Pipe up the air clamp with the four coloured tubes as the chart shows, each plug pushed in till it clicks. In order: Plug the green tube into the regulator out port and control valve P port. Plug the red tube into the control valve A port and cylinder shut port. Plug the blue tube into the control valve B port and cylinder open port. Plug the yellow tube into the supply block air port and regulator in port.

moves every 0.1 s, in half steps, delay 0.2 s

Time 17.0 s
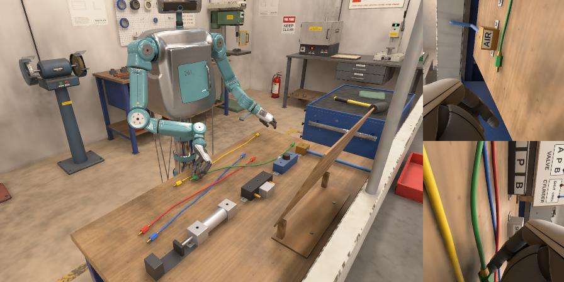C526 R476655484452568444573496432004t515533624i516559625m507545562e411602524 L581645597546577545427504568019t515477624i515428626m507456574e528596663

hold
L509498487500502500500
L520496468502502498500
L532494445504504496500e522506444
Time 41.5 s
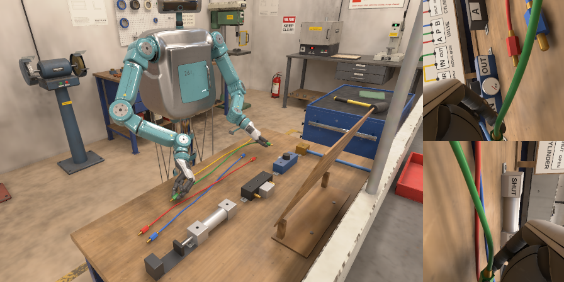C526 R459653449451567444573497432004t514533624i516559626m507545562e401587502 L564648546574565518473504596000t505461622i522444625m507455563e533598631

L509514529502464498500t513484494i497518491e483504472
L507514525500464500500
L506514523500464500500
L504514517500470500500
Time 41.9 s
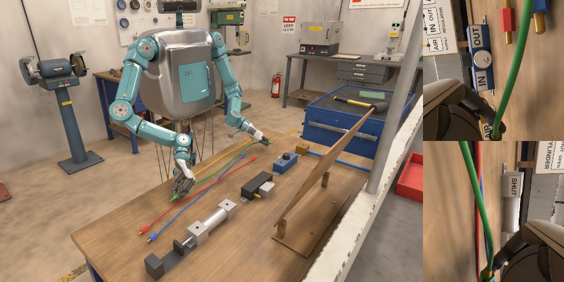C526 R459653449451567444573497432004t514533624i516559626m507545562e401587502 L566650554567564538448503585000t503460621i521444625m507455563e528600626

L503510510500478500500
L501506506500488500500
hold
hold
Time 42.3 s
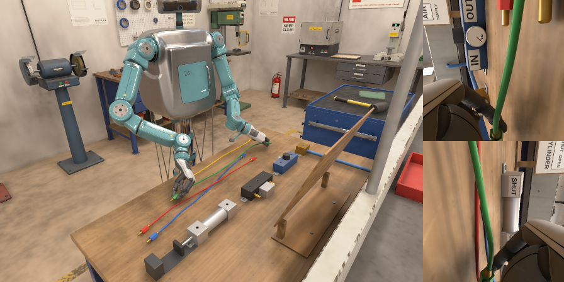C526 R459653449451567444573497432004t514533624i516559626m507545562e401587502 L567653558557564552430504572000t504459621i523444625m507455563e524600621

hold
L500506500t512487496i496516493
L500512500t512489497i496514494
L500512500t512490498i496513495
L500508500t508491498i499511495
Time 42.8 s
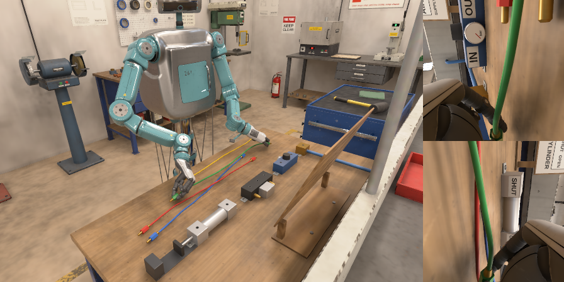C526 R459653449451567444573497432004t514533624i516559626m507545562e401587502 L567654559556564553429504570000t504460621i523444625m507455563e523600620

L500504500t500495498i501504498
Lt496497498i503501500
Lt496498498i502500500
Lt498500499i501499500
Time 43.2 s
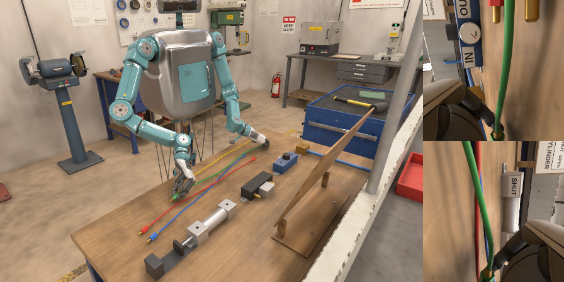C526 R459653449451567444573497432004t514533624i516559626m507545562e401587502 L567656559556564553429504571001t508465623i519441625m507455563e523600619

Li500499500
Lt502506501i500495500m500501502
Lt506511502i498489500m500501505
Lt508511502i497491500m500502507
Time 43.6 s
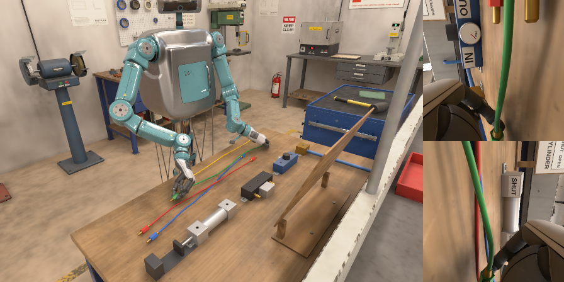C526 R459653449451567444573497432004t514533624i516559626m507545562e401587502 L567656558556564553429504571002t504464622i521440626m507455563e523600619

Lt507507502i496495500m500501507
Lt505504501i497499500m500500506
Li497500500
L500498500t502501500m499500503
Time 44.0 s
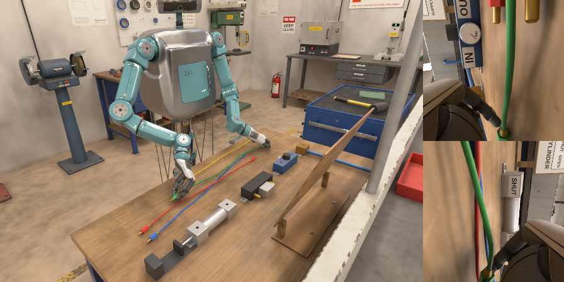C526 R459653449451567444573497432004t514533624i516559626m507545562e401587502 L567656558556564553429504571016t512475624i518430626m507457570e523600619

L500490500500502500500
L500478500500506500500
L502468500500510500500
L502462500500512500500
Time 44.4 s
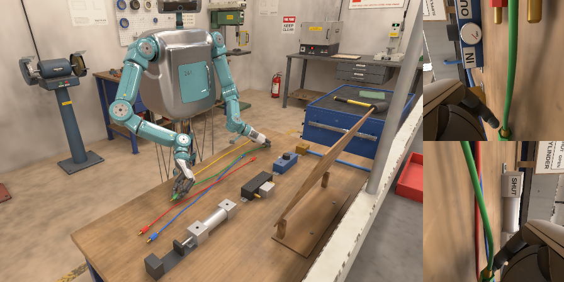C526 R459653449451567444573497432004t514533624i516559626m507545562e401587502 L567655558556564552430504571018t515476624i515430626m506457574e523600620

L502466500500510500500
L500474498500508500500
L500486498
L500496500502502500500
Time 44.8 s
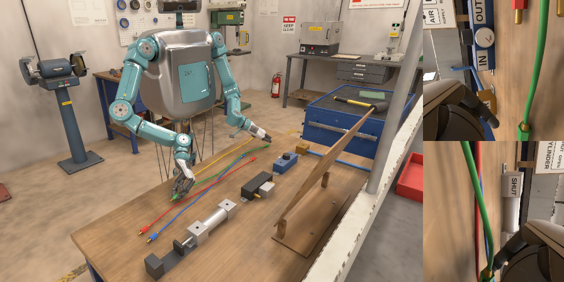C526 R459653449451567444573497432004t514533624i516559626m507545562e401587502 L567648558560564548435504576018t515476624i515430626m506457574e526600625

hold
hold
L500510500498502500500t500498500i500504500
L498522502498504502500i500504499
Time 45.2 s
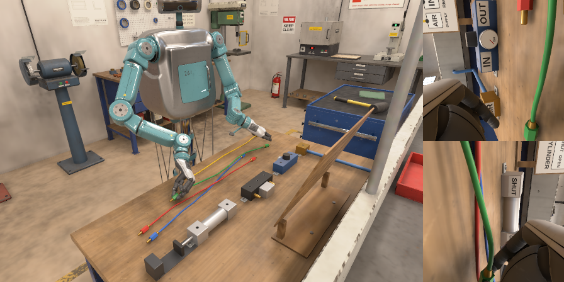C526 R459653449451567444573497432004t514533624i516559626m507545562e401587502 L567646558561564547437503578018t515476624i515430626m506457574e527600626

L497538506498506504500t501492499i501509498m500499498
L499548506496508504500t501500500i500501500m500499500
L500542504496506504500t500495499i500506499m500500499
L500528500t499501501i499498501m500500501
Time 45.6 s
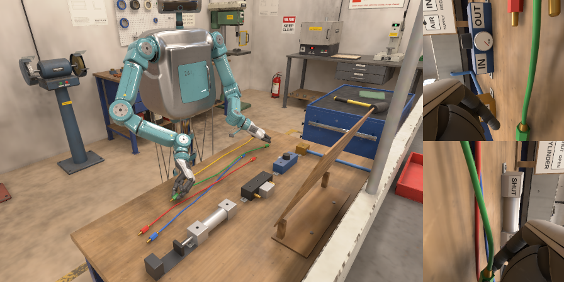C526 R459653449451567444573497432004t514533624i516559626m507545562e401587502 L567650558561565545439503579013t515474624i516434625m506457574e526601627

L498518498500502500500t500496499i500503499
L498510498t500501501i500497501
L500506502t501501500m500500501
Lt502502501
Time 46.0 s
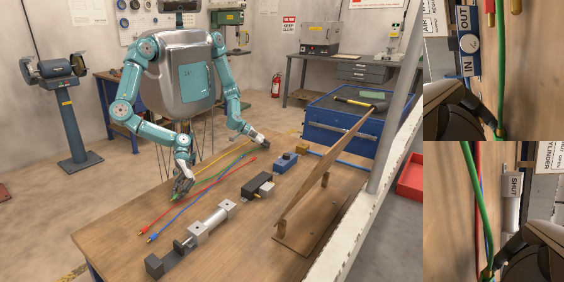C526 R459653449451567444573497432004t514533624i516559626m507545562e401587502 L567657558562567542441504581010t514472624i515436625m506457573e525601627

Lt502498500i499501500
Lt502496500i500504500
hold
Lt502495500i500505500
Li501506500
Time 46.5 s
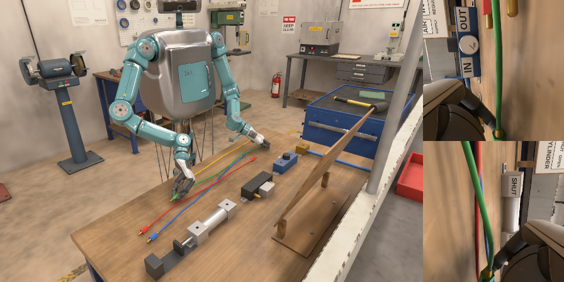C526 R459653449451567444573497432004t514533624i516559626m507545562e401587502 L567657558562567541442504581009t513471624i515436625m506457574e525601627

Lt502496500i501507499
Lt502497499i501505498
Lt503491497i502511496m500500497
Lt503484495i503516494
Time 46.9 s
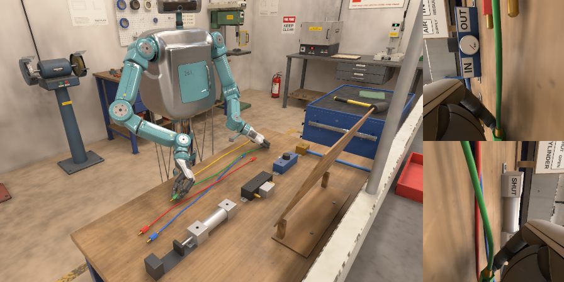C526 R459653449451567444573497432004t514533624i516559626m507545562e401587502 L567657558562567541442504581006t513468624i515438626m506457574e525601627

Lt503483495i503517494m500500497
L500506502m500500497
Lm500500497
Lm500500497
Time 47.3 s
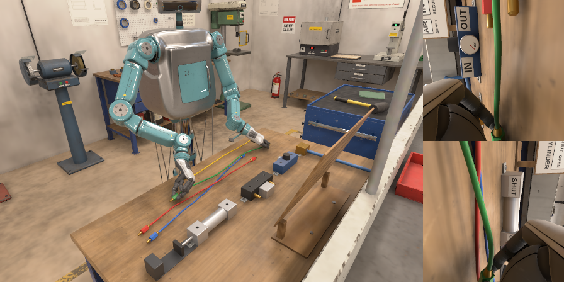C526 R459653449451567444573497432004t514533624i516559626m507545562e401587502 L567657558562567541442504581003t514466624i516440625m506456572e525601627

Lm500500497
hold
Lm500500497
hold
R500498500502500498500 L500504504500500504500t503483494i503517493m500500497
R500492498507500495500i502491497 L500496504495498508500i503518493m500500497e511496511
R500482498511500489500 L502486504489498511500t503482494i503519493
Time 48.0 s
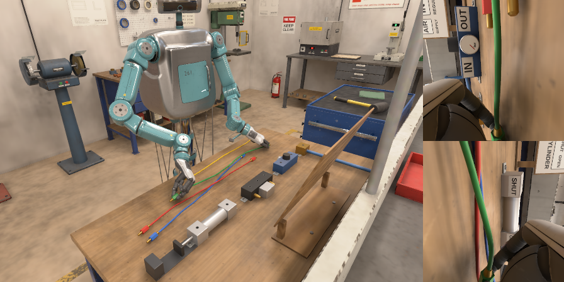C526 R459653449451567444573497432004t514533624i516559626m507545562e401587502 L567657558562567541442504581003t514466624i516440625m506456566e525601627

R498472498518500482500e468468478 L504474504482498518500t503485495i503515495m500499498
R496468498524500479500t502510497i501491497 L503468506477496524500t502491497i502510497
R498472498527500477500t502511497i501490497 L503472506475492525500t501493498i501508498
R502478498527500475500t502510497i501491497 L505478507475490525500t501493498
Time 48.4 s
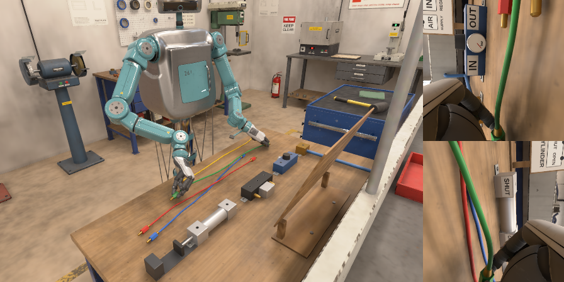C526 R459650449456574449573496432003t514533624i516559626m507545562e397583500 L567655559556574536440506580003t514466624i516440625m506456563e528601632

R502484500527500475500t501510497 L505484507475490525500
R502488500527500477500 L505486507475490525500
R504490502527500477500 L503488508477490528500
R506490503527500475500 L503490508479490528500
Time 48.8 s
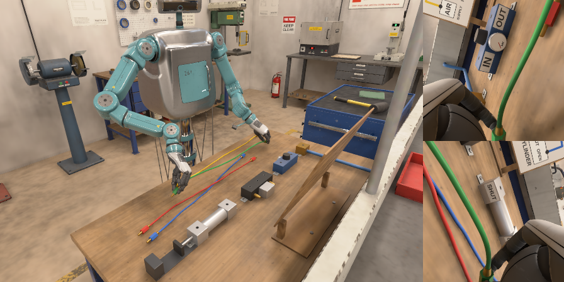C526 R460646449471589465572497431004t515533624i516559626m507545562e390575496 L567651560538589524434508575004t515467624i515440626m506455562e530600639

R508490505527500475500 L503490506479492528500
R510490505527500477500t501511497 L503492506477492530500
R511492507527500477500t501510497 L503492506477494530500e514488534
R513492509527500475500 L501492506475496527500
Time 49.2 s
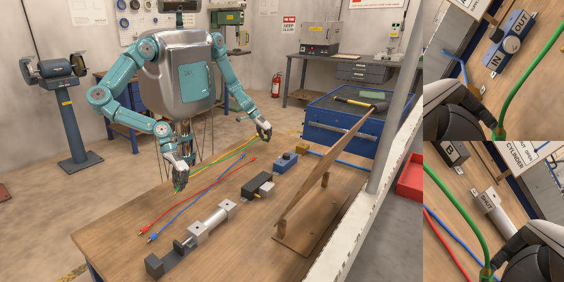C526 R462644451488598484572497431004t514533624i516559626m507545562e385570494 L567649561518598511428505569004t515467624i516440626m506455562e532599645

R513494511527500475500 L501494506475498525500
R515494514529500475500 L500494504473498525500
R517494514527502475500 L500494502471498525500
R522494517527506475500 L500494500471496525500
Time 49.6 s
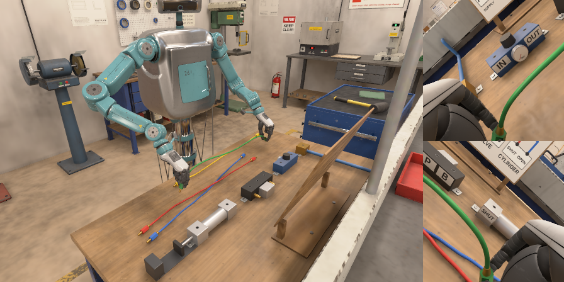C526 R466642454506600503572498430003t514534624i516559626m507545562e383565493 L567647561497600494425502566004t515467624i516440626m506455562e534597652

R526494517527508477500 L505490494473494525500
R535490514527508477500 L506486487473492523500
R551488514525510477500 L507482471473490523500
R564488519523512478500e528520497 L505478456473488523500
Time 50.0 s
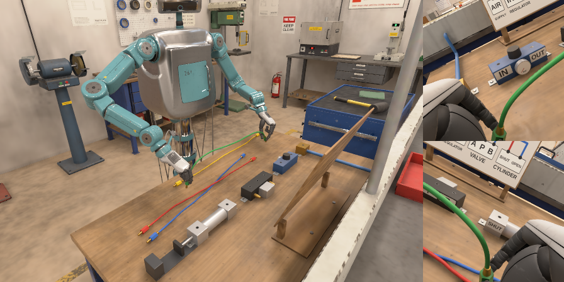C526 R471641458524595521569499427003t514534624i516559626m507545562e383564492 L566645560480594474423501563004t515467624i516440626m506455562e535595658

R582486523520512480500 L503476436474488521500t500492498
R594486524518512482500 L499478421476488517500
R600486523513512487500 L501478414485488512500
R601484519507512493500 L506476412491488507500
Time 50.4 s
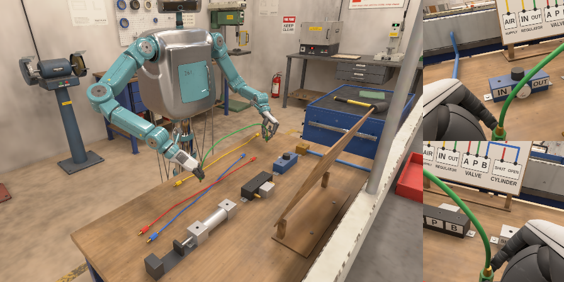C526 R485638462540585534563501422003t514534624i516559626m507545562e389568491 L566640551468583454418499557004t515467624i516440626m506455562e535596654

R603484513500512498500 L508476408496488502500t500491497i502510497
R606486508498512504500 L510480407500488500500
R606490506497514506500i501490497 L513482405502486500500t500489497i502511496e507488402
R606490504495514506500t502512496i502488496 L515484401504486498500t501487496i502513495e522472406
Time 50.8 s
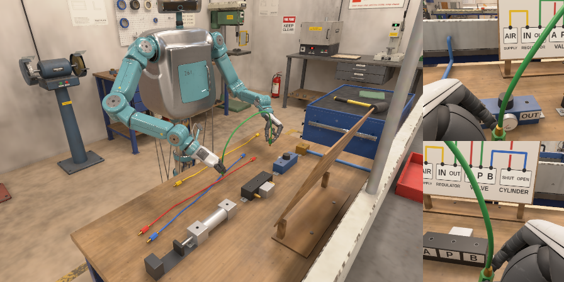C526 R506634466549580535556502417003t514534624i516559626m507545562e403578494 L567635531467576445413498550004t514467624i516440626m506455562e532599637

R604492501495516508500t502514495i502486495 L517490401504482498500t502485495i502515494e519462401
R599494497495520510500t502516495i502484495 L518494405504480498500t502483494i502516494
R573498494495520510500t502518494i503482493 L516498431504480498500t503481493i503518493
R541498492495518508500t502519493i503480492 L510498461504482498500
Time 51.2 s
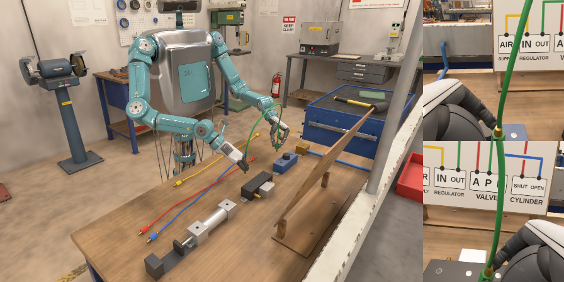C526 R529632466548583529547503412003t515534624i516559626m507545562e425584497 L570632510473578443408497540004t513467624i516441625m506455562e535594616

R515498494496512504500t502516495i503483494 L506500485502488498500t503482494
Rt502514495i503486495 Lt503485495i502515494
Rt501509497i502491497 Lt502491498i500509497
Ri501491497 Lt502493498i500507498
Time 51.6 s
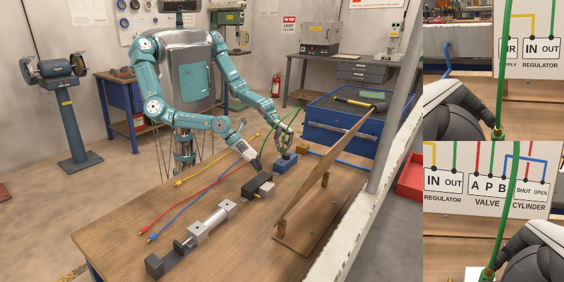C526 R540632464547586520536503407003t515534624i516559626m507545562e439584501 L573632500480579443404497529003t513466623i517441625m506455562e532589603

Rt501509498
hold
hold
hold
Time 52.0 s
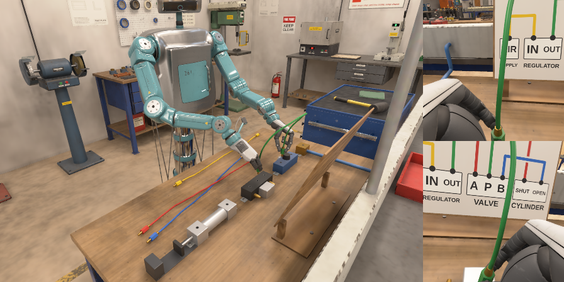C526 R539632464547586520536502407003t514534624i516559626m507545562e439584501 L573632500481579443404497528004t514467624i516440625m506455562e532589603

hold
hold
hold
hold
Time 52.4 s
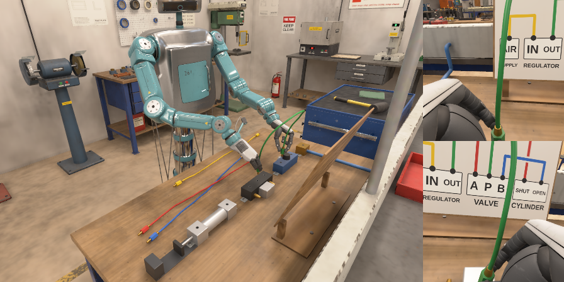C526 R539632464547586520536502407003t514534624i516559626m507545562e439584501 L573632500481579442404497528004t514467624i516440626m506455562e532589603

hold
hold
R500512498 L498508498
R498522498 L496518498
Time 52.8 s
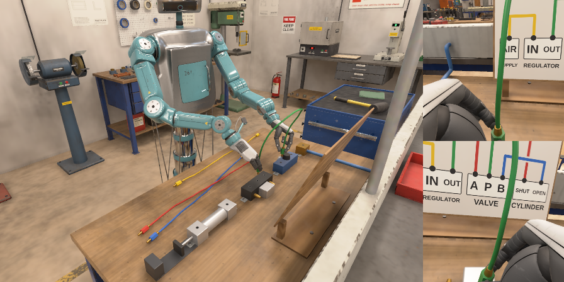C526 R539632464547586520536502407003t514534624i516559626m507545562e439584501 L573632500481579443404497529004t514467624i516440626m506455562e532589603

R498528498 L496526498
R500528500 L498526498
R500526500 L500524500
R500520500 L500520500
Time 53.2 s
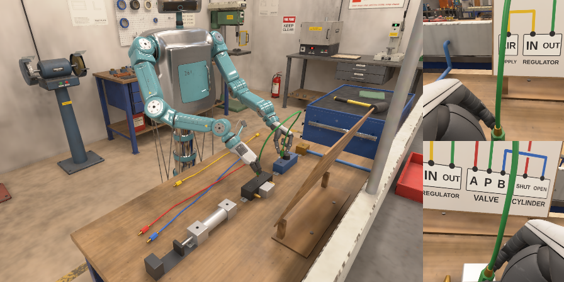C526 R539636464547586520536502407003t514534624i516559626m507545562e440584502 L572635500481579442404497529004t514467624i516440626m506455562e531589602

R500516500 L498516500
R502512502500500502500 L498512500502500498500e508496499
R502508502495500506500 L498508500511500495500e515488494
R502508504489500511500t500510497 L500506500521502490500e514480481
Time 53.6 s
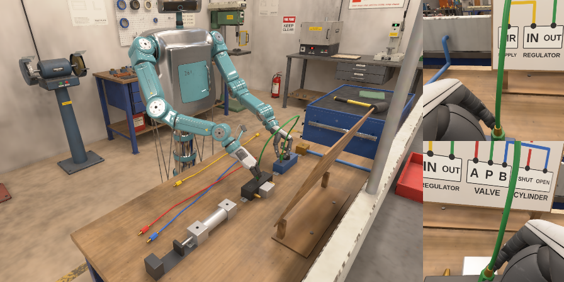C526 R539640464547586520536502407003t515534624i516559626m507545562e441585504 L572640500481579442404497529004t514467624i516440626m506455562e531588601

R504510504484500514500t500511496i502489496 L498506498530502487500e513470469
R504512504484500514500t500513496i502487496 L496508498534500488500e512464463
R502512504491500509500t500515495i503485495 L500508500523500490500t501492498i501510497e507476473
Rt500516495i503483494 Lt501490497i501512496
